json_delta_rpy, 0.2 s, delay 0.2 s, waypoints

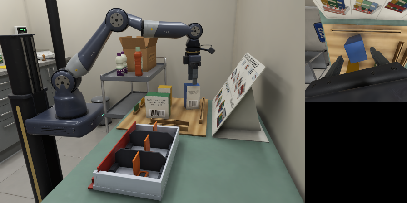R 640 138 1010, 0 1 -100, 26 -97 0, 79. Base. Camera 667 -911 1254, -20 93 -32, 98 20 -3

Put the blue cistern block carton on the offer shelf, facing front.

{"arm": {"position": {"x": -0.7, "y": -0.4, "z": -33.2}, "rotation": {"roll": 0.1, "pitch": 0.3, "yaw": 0.8}}, "base": {"forward": 0.6, "left": -0.4, "turn_left": 0.0}}
